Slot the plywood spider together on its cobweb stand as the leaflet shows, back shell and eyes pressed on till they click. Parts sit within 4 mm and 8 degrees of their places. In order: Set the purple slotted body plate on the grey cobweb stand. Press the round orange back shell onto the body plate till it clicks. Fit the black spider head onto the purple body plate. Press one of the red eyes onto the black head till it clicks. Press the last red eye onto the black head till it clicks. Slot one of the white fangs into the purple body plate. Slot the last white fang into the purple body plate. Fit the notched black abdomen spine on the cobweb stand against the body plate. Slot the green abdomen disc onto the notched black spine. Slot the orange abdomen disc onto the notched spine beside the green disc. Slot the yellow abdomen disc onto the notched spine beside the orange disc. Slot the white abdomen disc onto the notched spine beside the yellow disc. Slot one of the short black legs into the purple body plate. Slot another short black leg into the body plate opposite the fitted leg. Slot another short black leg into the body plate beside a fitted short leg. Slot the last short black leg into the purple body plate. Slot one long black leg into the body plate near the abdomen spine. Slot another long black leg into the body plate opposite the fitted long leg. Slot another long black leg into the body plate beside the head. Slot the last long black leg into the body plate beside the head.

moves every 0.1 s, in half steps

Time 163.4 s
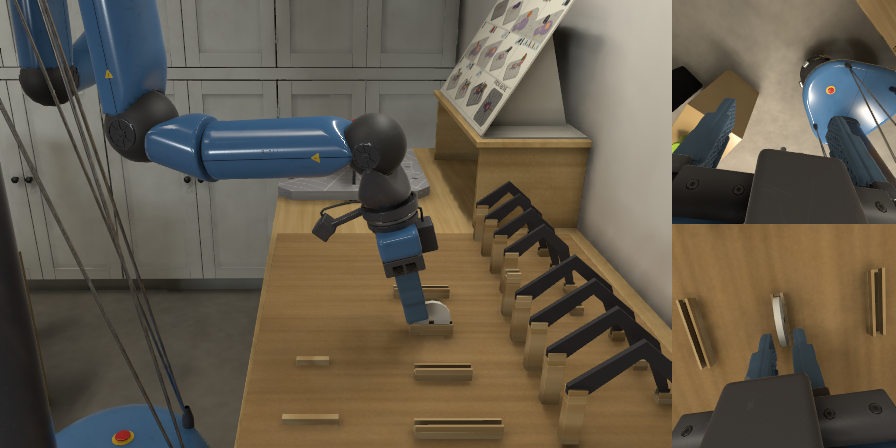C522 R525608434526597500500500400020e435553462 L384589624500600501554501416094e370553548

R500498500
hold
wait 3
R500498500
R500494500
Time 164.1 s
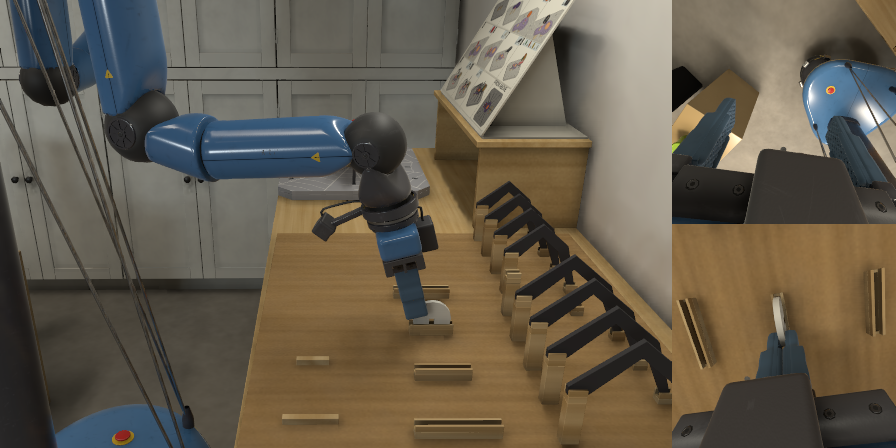C522 R525608434526597500500500400005e435553462 L384589624500600501554501416094e370553548

R500482500
R500466502
R498440510
R496422524
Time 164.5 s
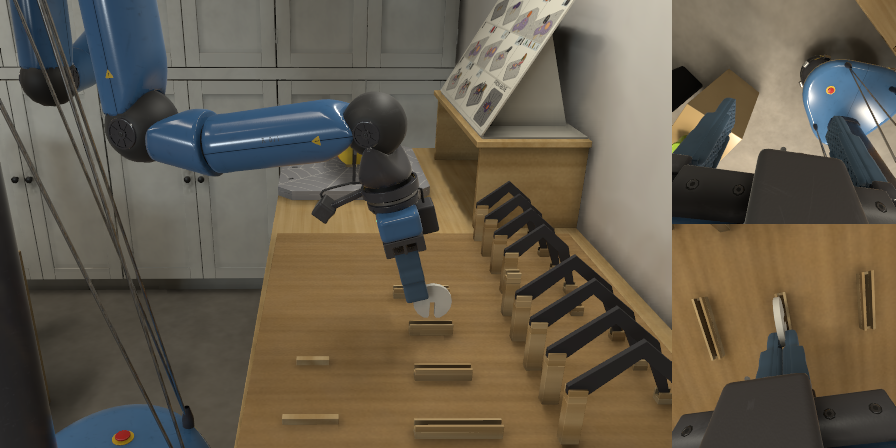C522 R525602435526597500500500400005e435553462 L384589624500600501554501416094e370553548

R494426546
R490436567
R486450589
R485462605
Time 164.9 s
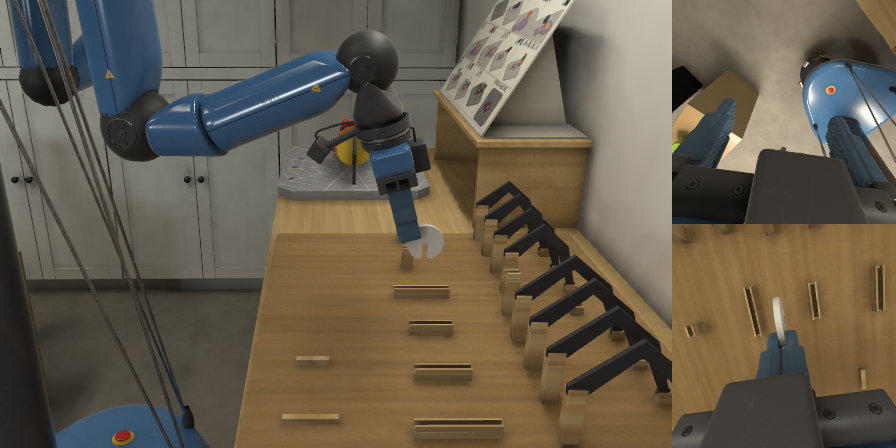C522 R523585450526596500499500400005e432553464 L384589624500600501554501416094e370553548

R484472613
R483480619
R482484623
R482486623
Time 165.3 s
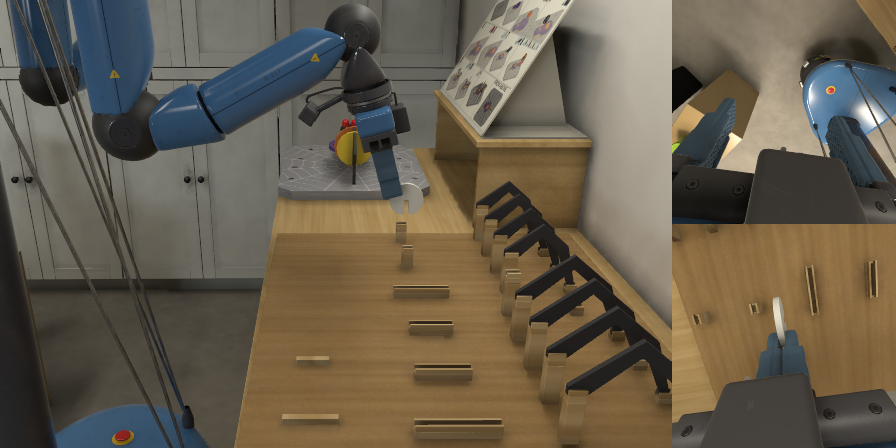C522 R520581472526596499499499400005e430553464 L384589624500600501554501416094e370553548

R482486623502498500500
R482486623
R482486623
R482486623
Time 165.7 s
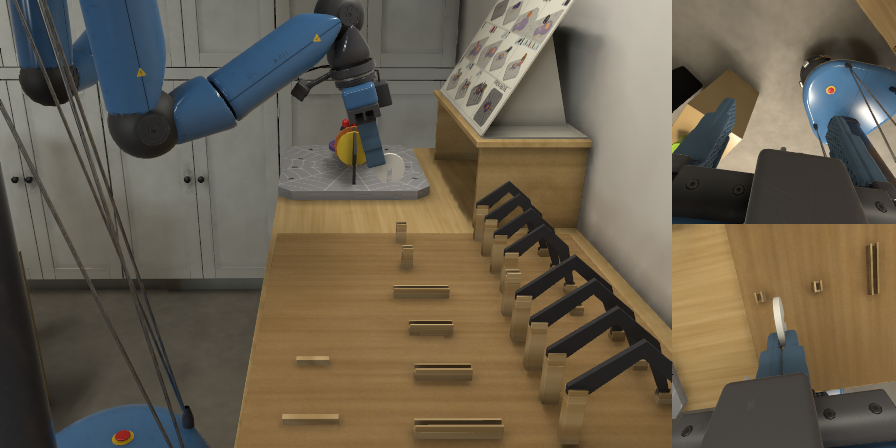C522 R515577502527596500500500400005e435553467 L384589624500600501554501416094e370553548

R482486623
R482484623
R482484623
R482484625
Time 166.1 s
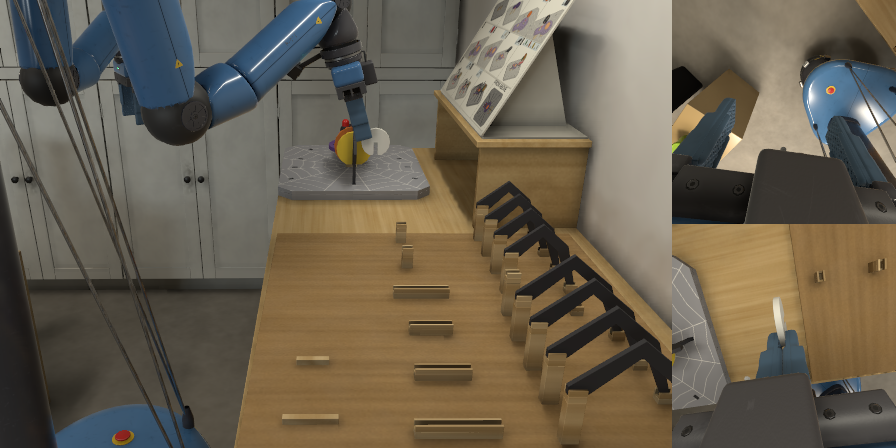C522 R511573529526596500500500400005e444551479 L384589624500600501554501416094e370553548

R482486625500498500500
R482488623
R482492621
R484498615
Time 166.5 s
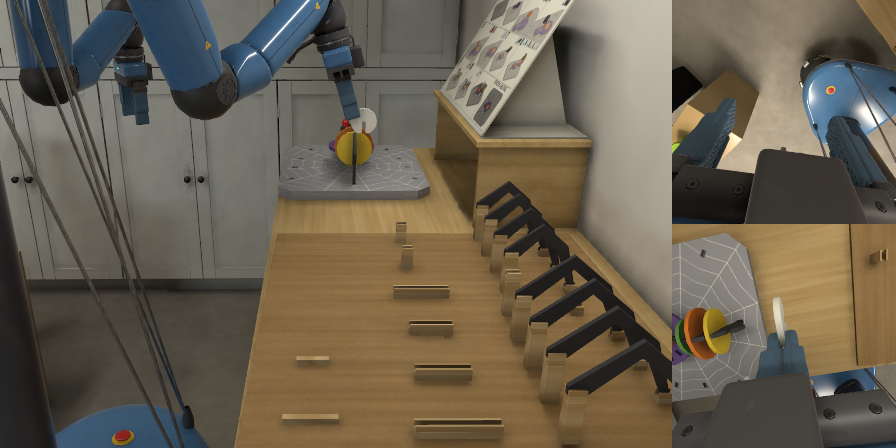C522 R507571556526596499501499400005e450545495 L384589624500600501554501416094e370553548

R487510597
R489520575
R492526545
R496524520
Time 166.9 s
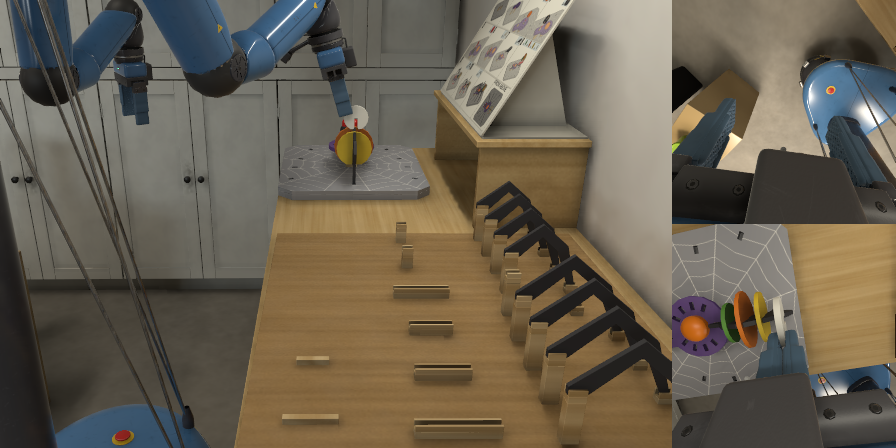C522 R505575573526596499501499400005e452540506 L384589624500600501554501416094e370553548

R499514506
hold
R500502500
hold
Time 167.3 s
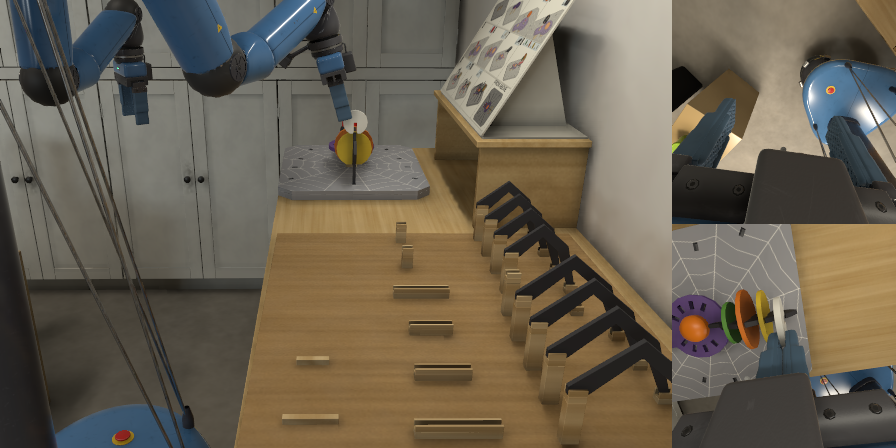C522 R505577574526596500501500400005e452540506 L384589624500600501554501416094e370553548

hold
R500502500
R500508502
R500510502
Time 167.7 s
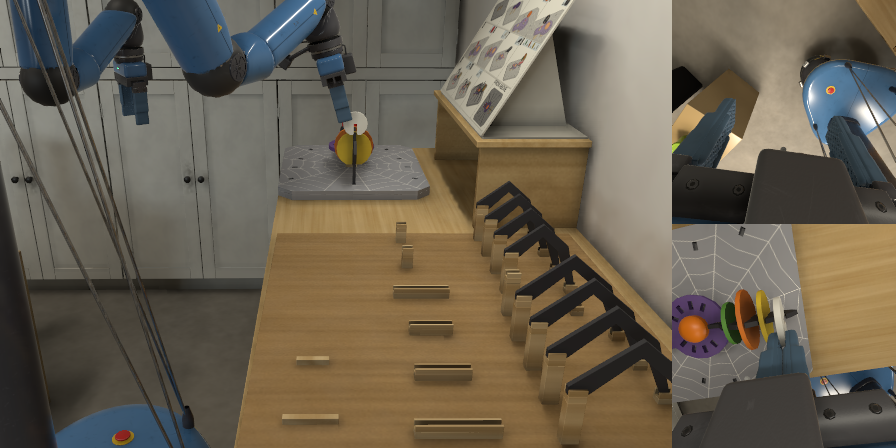C522 R505577574526596500501500400005e452540506 L384589624500600501554501416094e370553548

R500508500
R500510498
R500510500
R500510500
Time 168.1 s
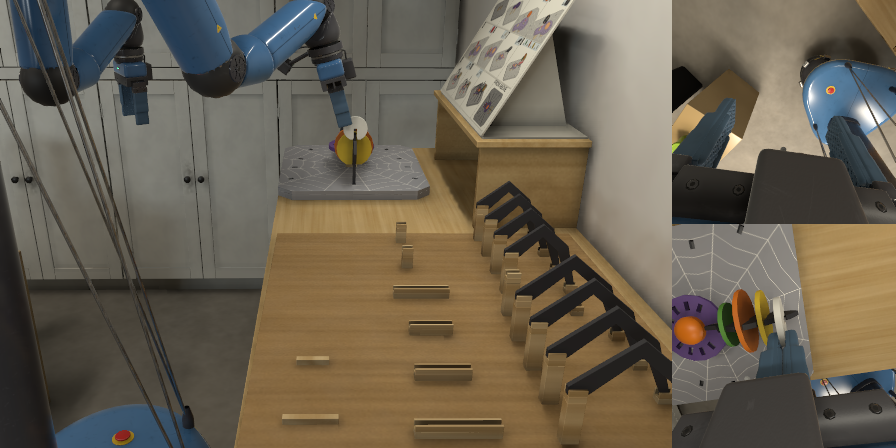C522 R505580574526596500501500400005e452540505 L384589624500600501554501416094e370553548

R498510500
R498510500
R500510500
R500510500
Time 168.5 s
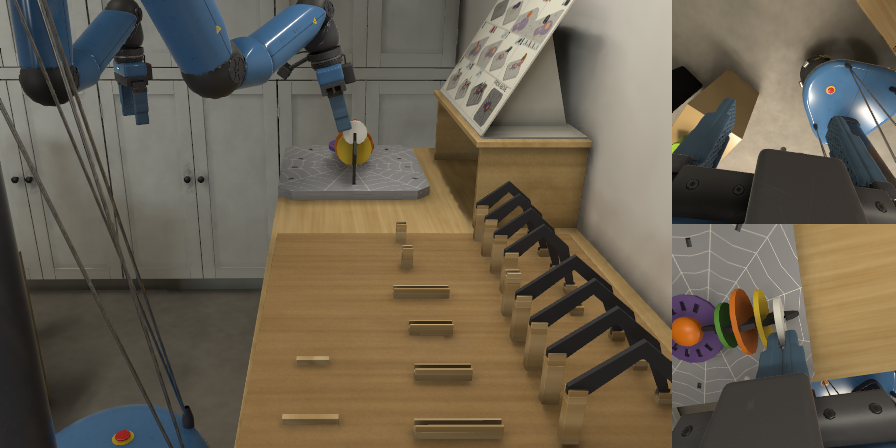C522 R505582574526596500501500400005e451540505 L384589624500600501554501416094e370553548

R500510498
R500508500
R500508500
R500508500
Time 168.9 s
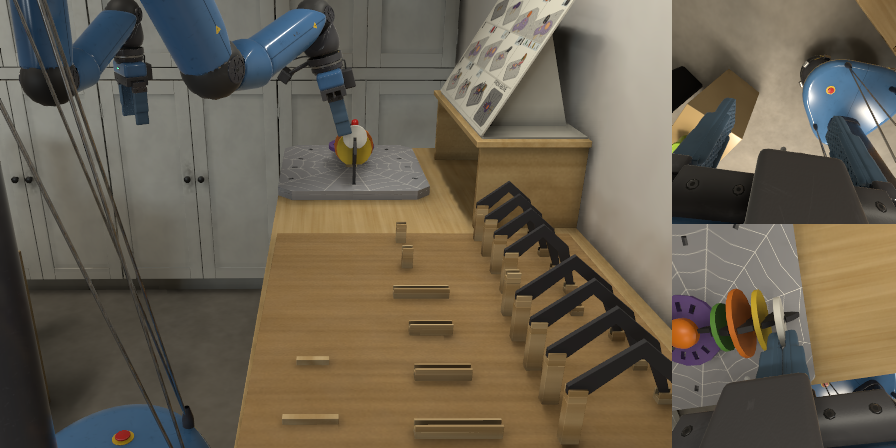C522 R505585574526596500501500400005e451540505 L384589624500600501554501416094e370553548

R500510500
R500510500
R500510500
R500510500
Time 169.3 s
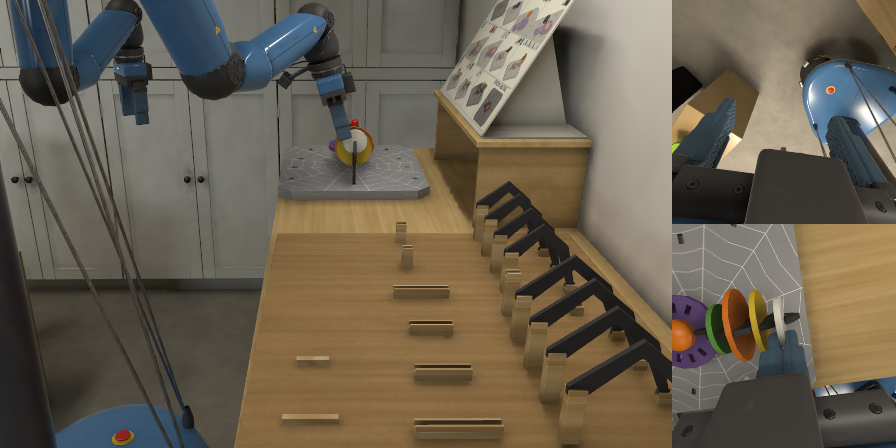C522 R505587574526596500501500400005e451541504 L384589624500600501554501416094e370553548

R500510500
R500510500
R500510500
R500510500
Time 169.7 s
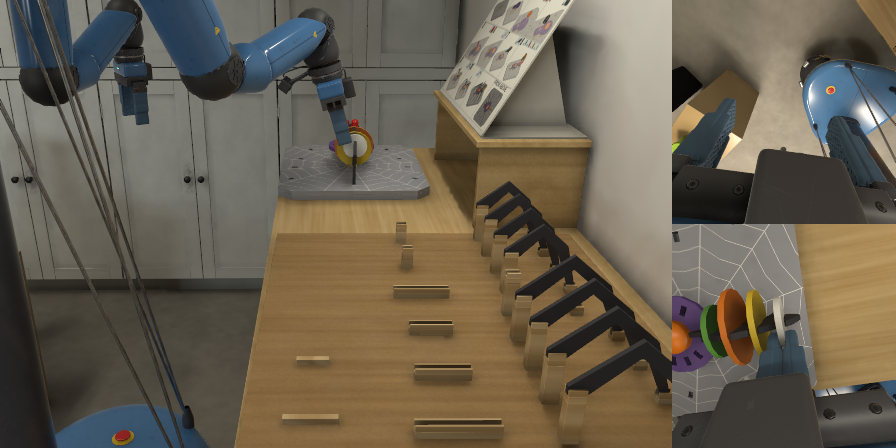C522 R505589574526596500501500400005e451541504 L384589624500600501554501416094e370553548

R498508500
R498508500
R500510500
R500510500
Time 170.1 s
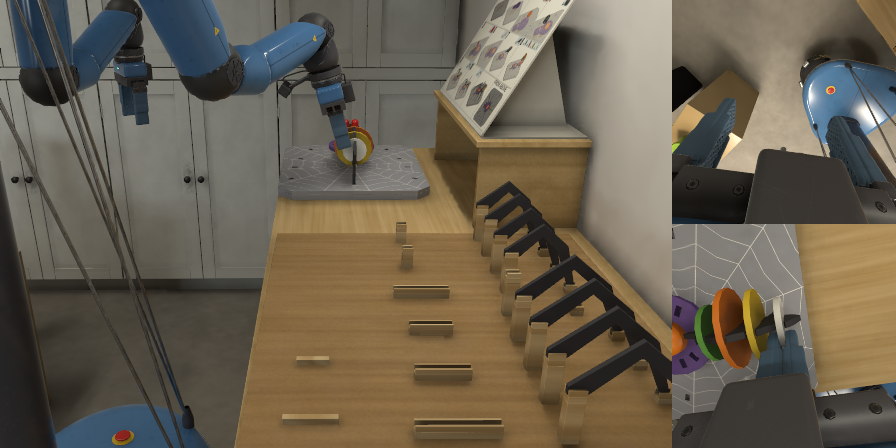C522 R505591574526596500501500400005e451541504 L384589624500600501554501416094e370553548

R500510500
hold
hold
R500502500500500502510
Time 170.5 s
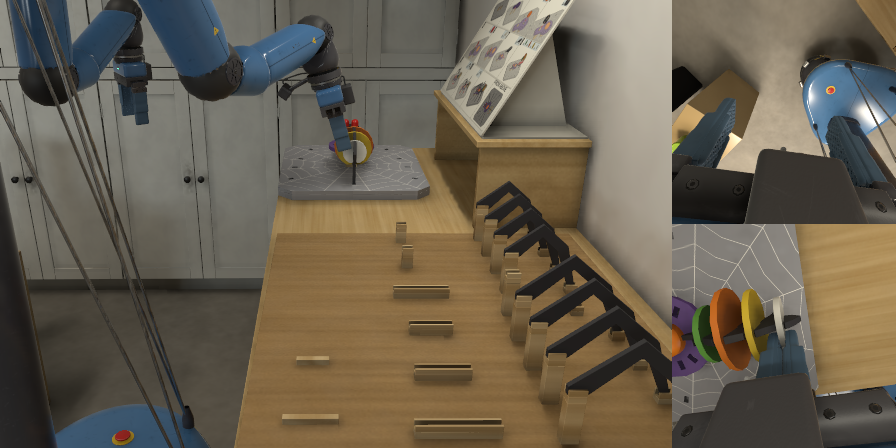C522 R505592574527596500501500400005e451541504 L384589624500600501554501416094e370553548

R502500500500500500508
hold
hold
hold
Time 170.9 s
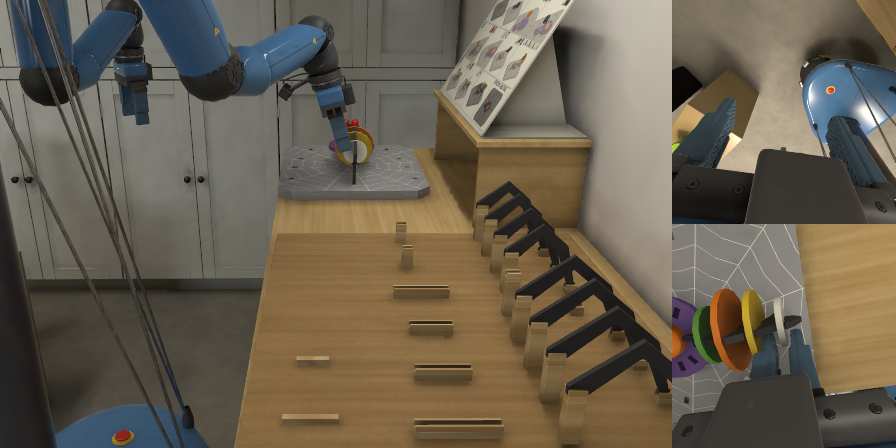C522 R505592574527596500501500400013e451541504 L384589624500600501554501416094e370553548

R500498500
R500496500
R500494500
R500484500
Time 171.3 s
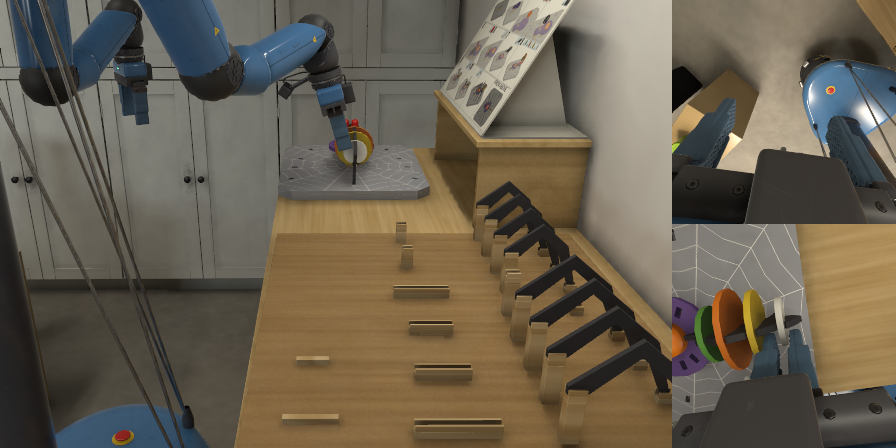C522 R505591574527596500501500400013e451541504 L384589624500600501554501416094e370553548

R500472500
R500452500
R500438500
R500440500
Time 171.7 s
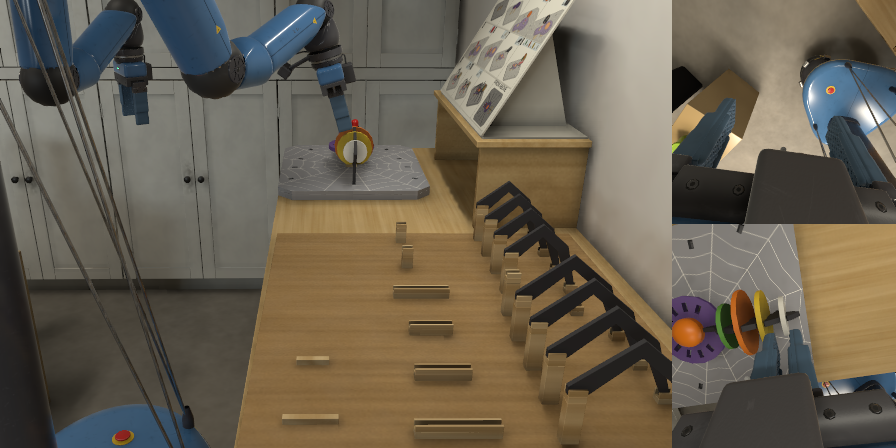C522 R505582574527596501501500400013e451540505 L384589624500600501554501416094e370553548

R500452500
R500472500
hold
hold
hold
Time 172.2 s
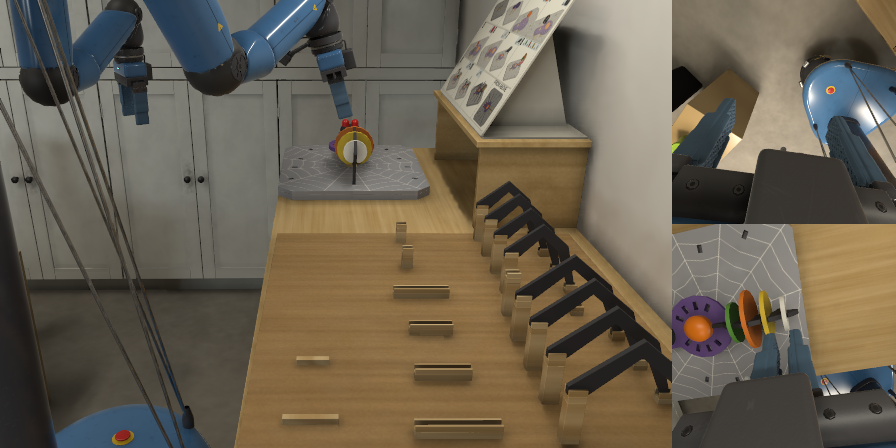C522 R505575574527596500501500400013e452539506 L384589624500600501554501416094e370553548

B500501500
B505507500
B512519500
B520532500
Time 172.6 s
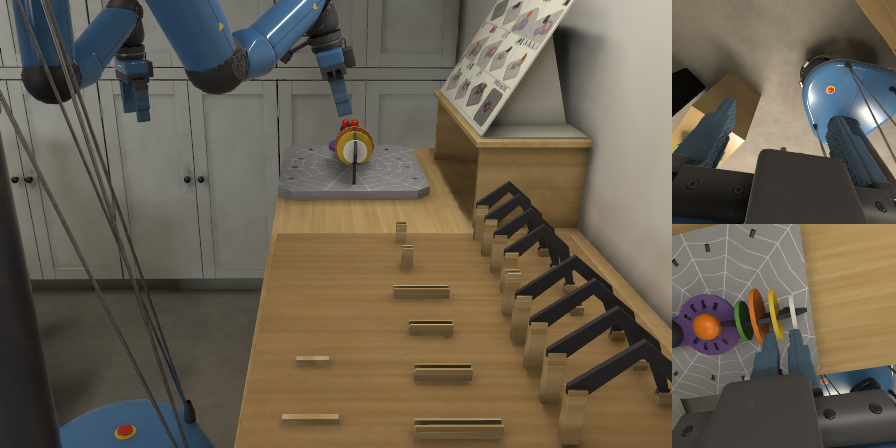C522 R505575579527596501501501400013e452539511 L384588629500600502554501416094e370553552

R500504512 B525541501
B528545501
B528544501
B525539501
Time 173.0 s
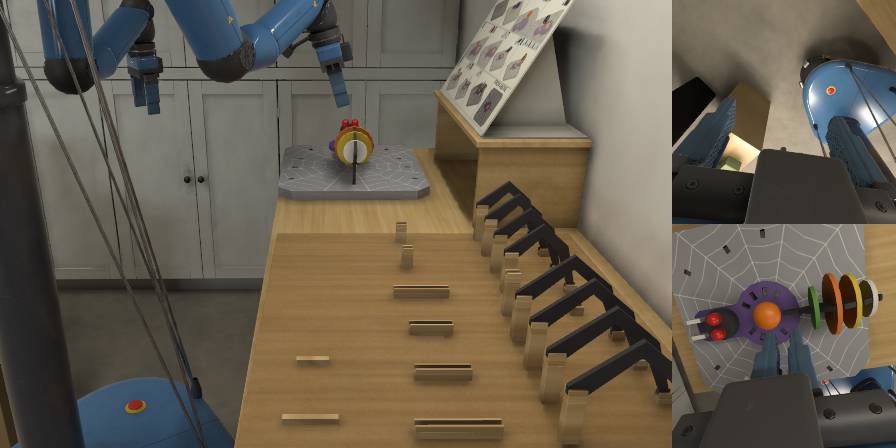C522 R504576606527596500501499400013e452539533 L383590655500600500554500416094e370553575

B518529500
B510516500
hold
hold
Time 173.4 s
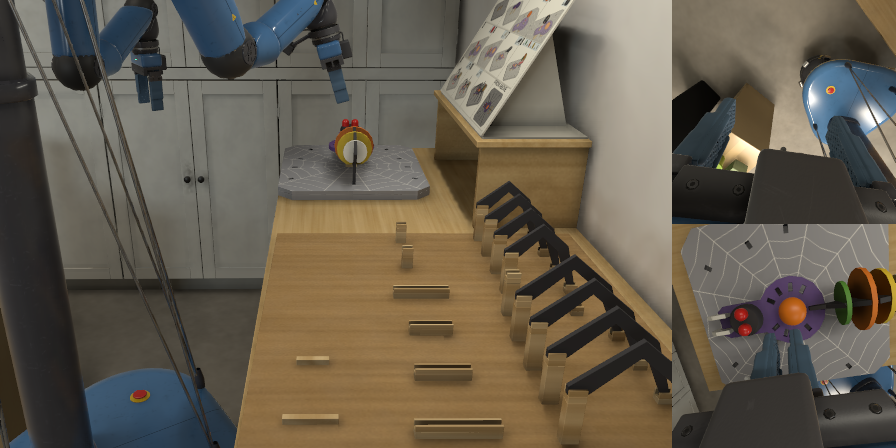C522 R504575612527596500501500400013e452539543 L383590661500600500554500416094e369553585

hold
hold
hold
hold
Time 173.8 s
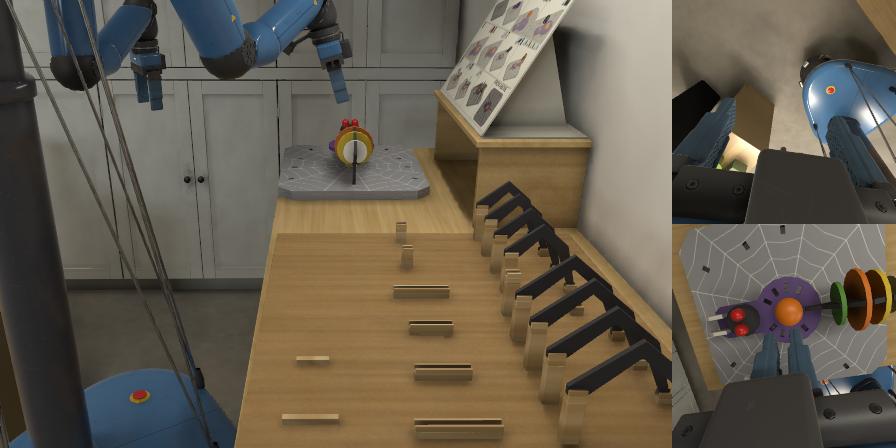C522 R504575611527596500501500400013e452539543 L383589660500600501554501416094e369553584

hold
hold
hold
R511484482
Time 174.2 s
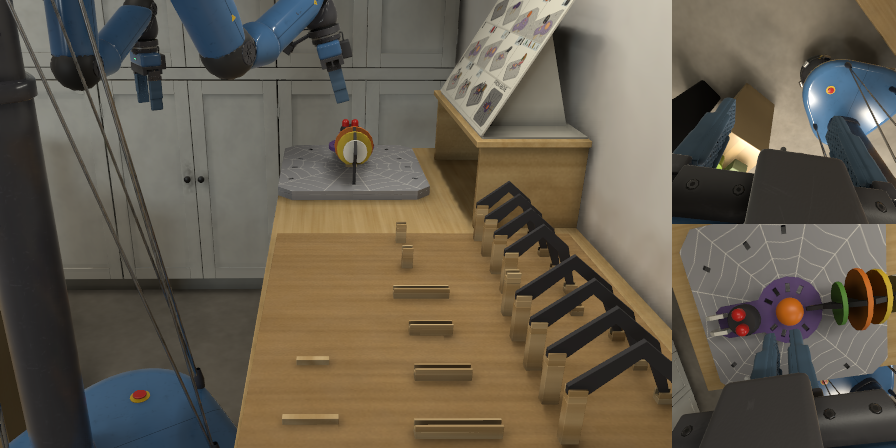C522 R505575611527596500501500400013e452539543 L383589660500600501554501416094e369553585

R525472462
R544472437499500504500
R559478413499500506500
R567484400501500506500
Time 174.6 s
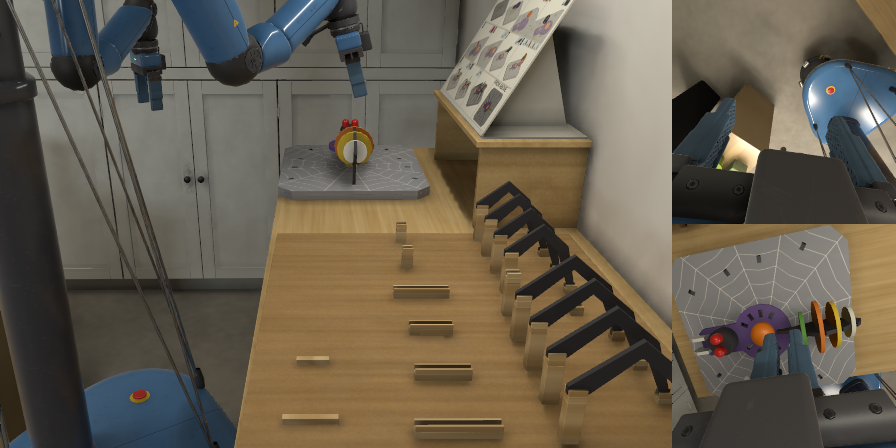C522 R515569595524597501501500400013e455541537 L383589661500600501554501416094e369553584

R570488397501500508500
R568490396501502508500
R567490398501502506500
R567490398501500504500
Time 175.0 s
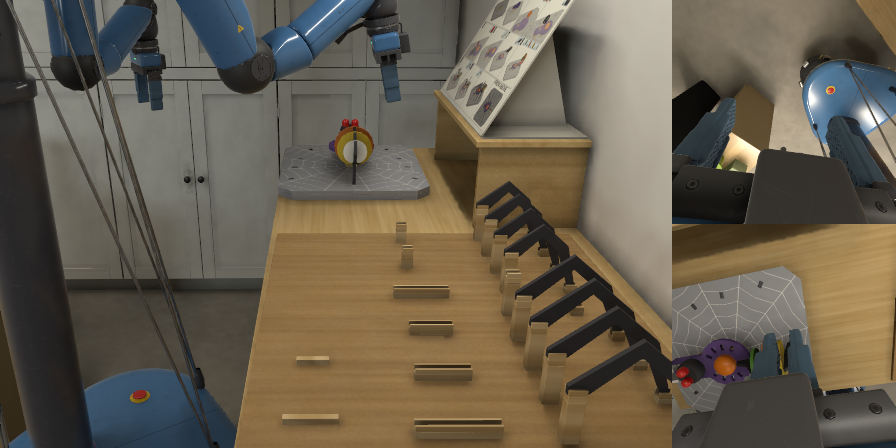C522 R531567572518598502501502400013e461543528 L383589660500600501554501416094e369553584

R569490399502500502500
R570492397502502500500
R568490397502502500500
R568490397502500502500
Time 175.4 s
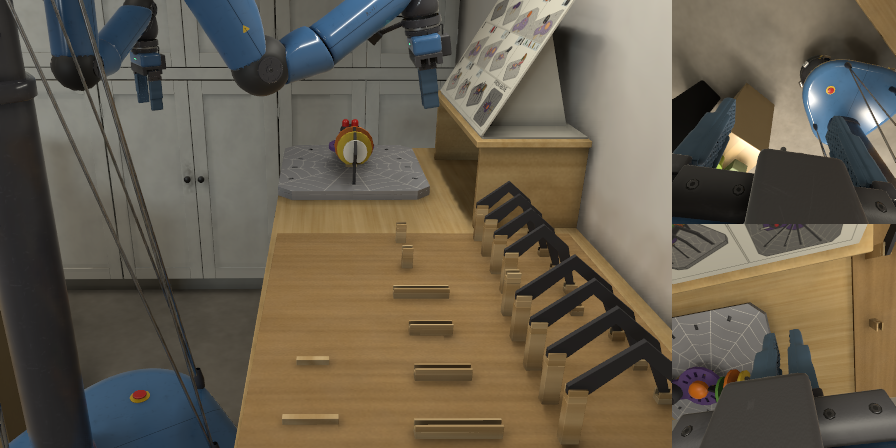C522 R544565552517598504500504400013e468542519 L383589660500600501554501416094e369553584

R570490397499500504500
R567492398497500508500
R567496400496500509500
R562508408495502517500
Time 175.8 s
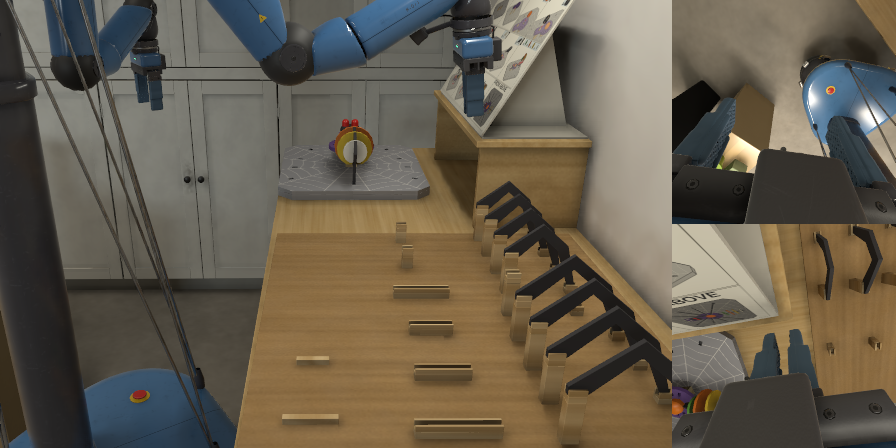C522 R561564526510599502500502400013e480536512 L383589660500600501554501416094e369553584

R556520417494502521500
R547536431497500516500
R536550446
R525562464
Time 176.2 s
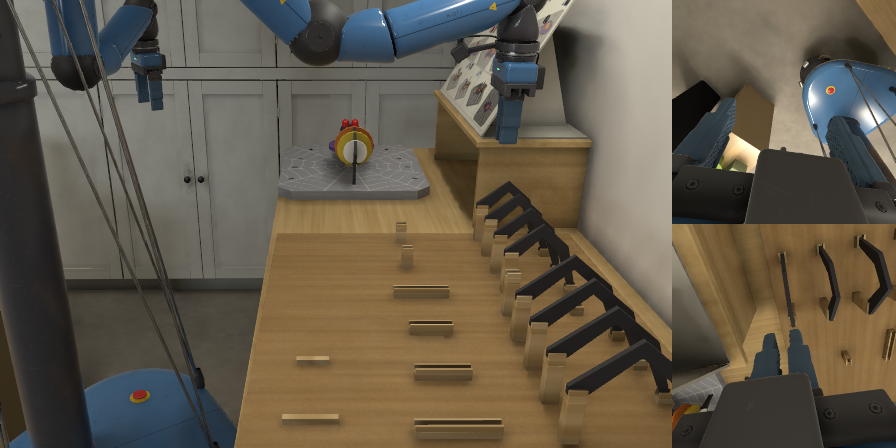C522 R571573512499600501500501400013e492528506 L383589660500600501554501416094e369553584

R514566478
R508552491
R502534498
R500516502
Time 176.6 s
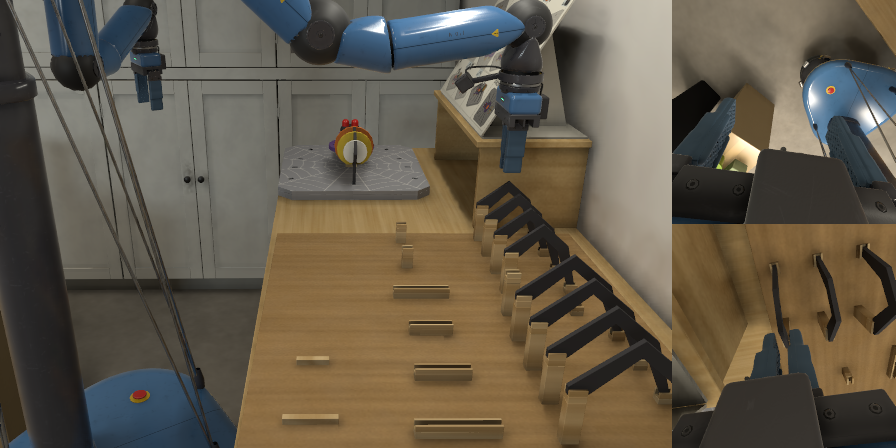C522 R572584510500600501500501400013e493527505 L383589660500600501554501416094e369553584

R500506502
hold
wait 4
R500498502
hold
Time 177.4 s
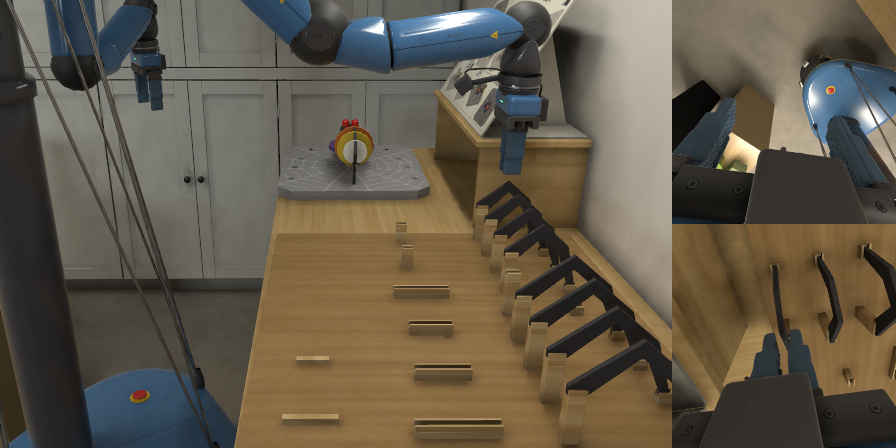C522 R572584510500600501500501400013e492527505 L383589660500600501554501416094e369553584

hold
R500500500
hold
R500508500500500500509
R498522502498500502500
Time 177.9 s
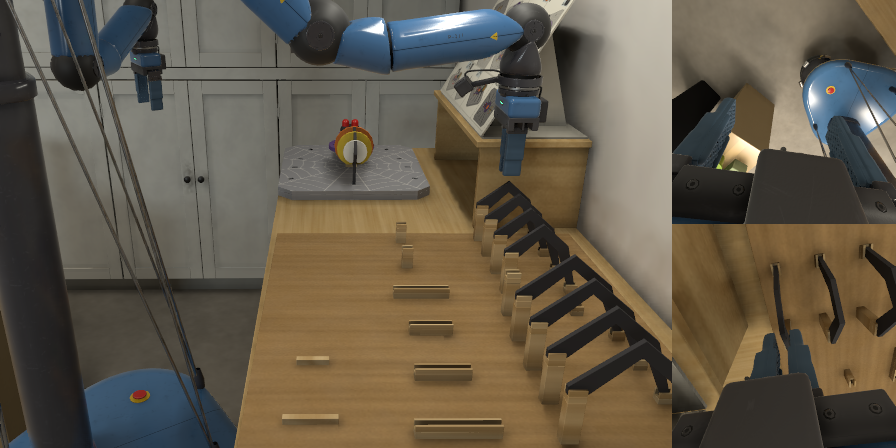C522 R572585510500600500500500400013e492527505 L383589660500600501554501416094e369553584

R497534504
R497538504
R498532500
R500522500
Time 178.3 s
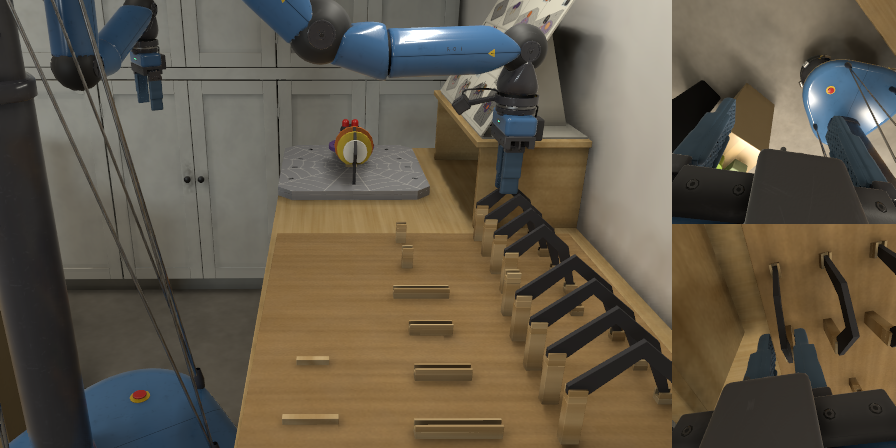C522 R572593511499600499500499400022e493527505 L383589660500600501554501416094e369553584

R500512500
R500504500
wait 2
R500500500500500500478
hold
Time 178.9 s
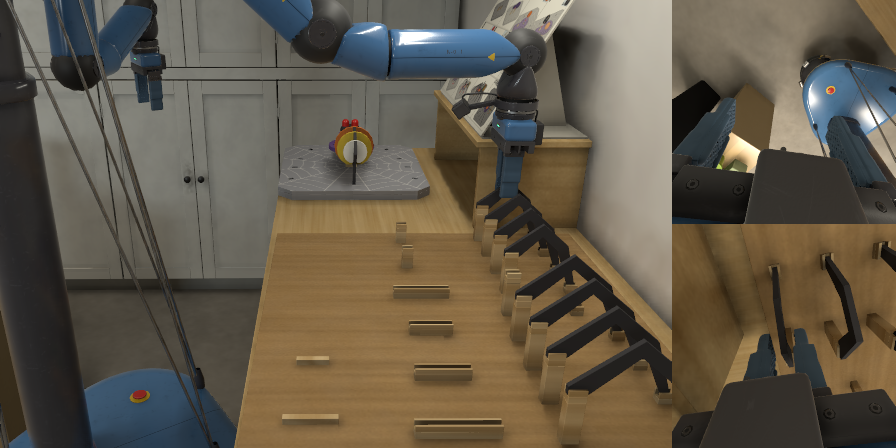C522 R572594511499600500500500400022e493527505 L383589660500600501554501416094e369553584

hold
hold
hold
hold
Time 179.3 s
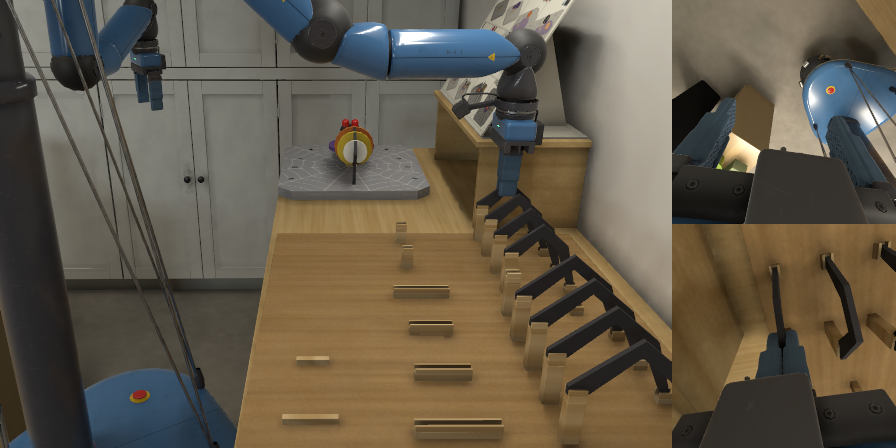C522 R572594511499600500500500400005e493526505 L383589660500600501554501416094e369553584

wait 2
R498498500
R498494500
R500482500
R500464500
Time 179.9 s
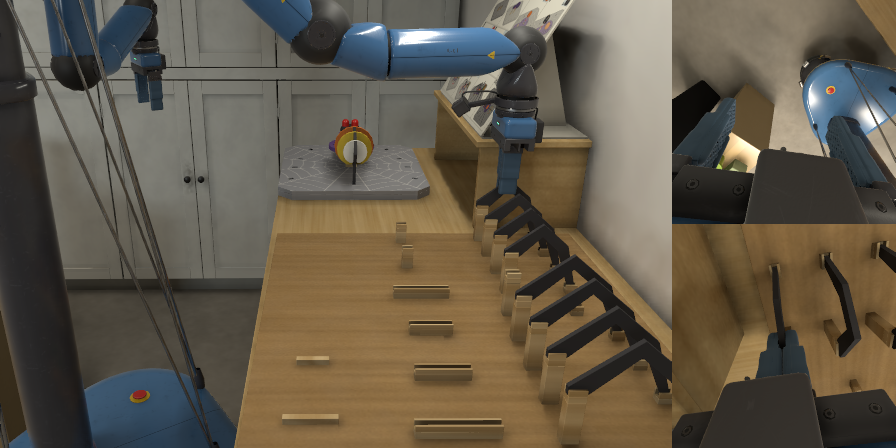C522 R572592511500600500500500400005e493527505 L383589660500600501554501416094e369553584

R494434501
R486414499
R469420501
R449438501500500500500
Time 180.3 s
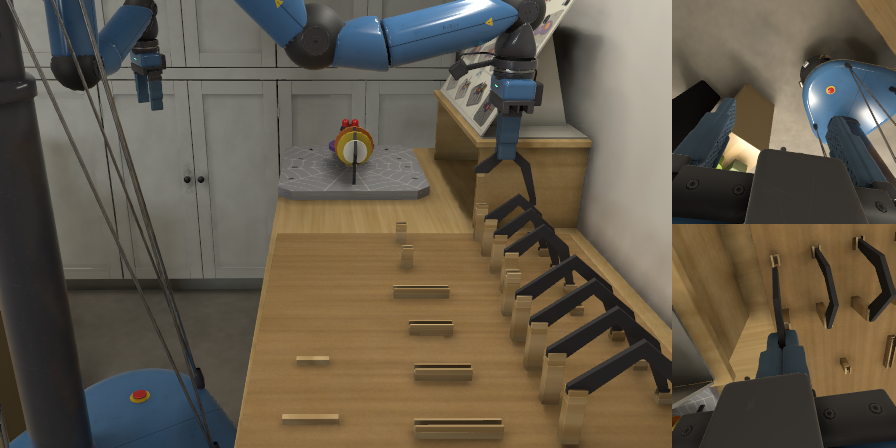C522 R569576511500600500500500400005e490530505 L383589660500600501554501416094e369553584

R427466501501500492500
R413488500501500484500
R406498505501500482500
R410500516503500484500
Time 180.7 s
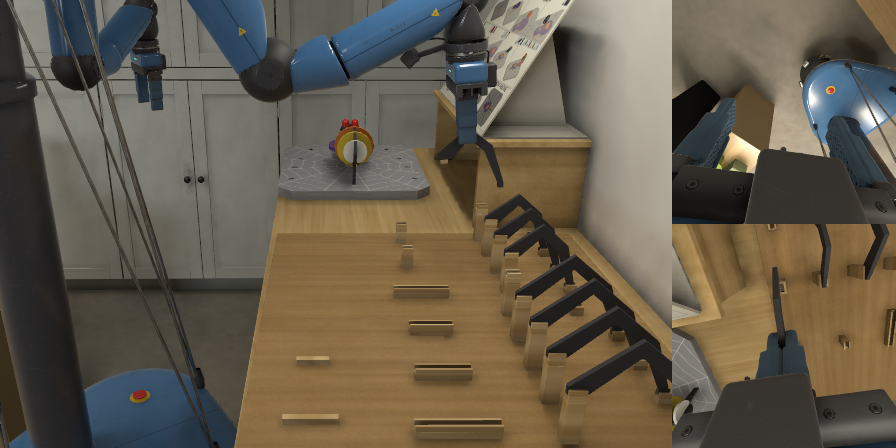C522 R551571511511599500500500400005e470543505 L383589660500600501554501416094e369553584

R423502535504502489500
R435504553503502492500
R447504578505502497500
R455504600506502501500
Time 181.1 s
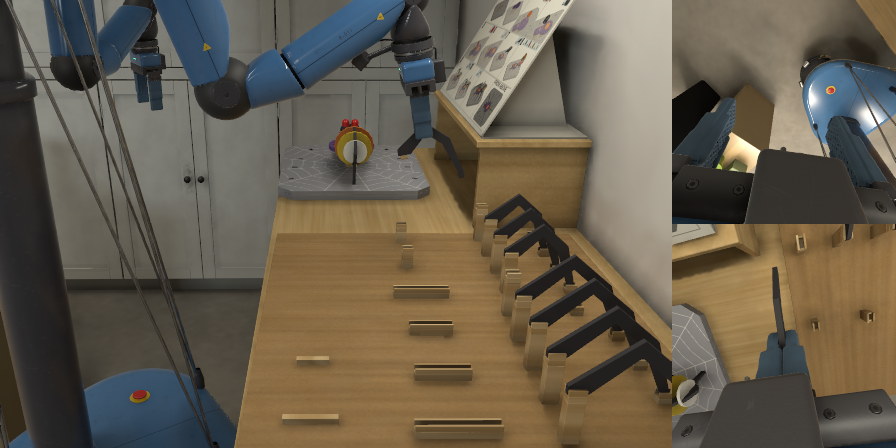C522 R536572523518598503499503400005e455549507 L383589660500600501554501416094e369553584

R467504612506502503500
R478504618505502505500
R488504622504502509500
R491502624502502511500
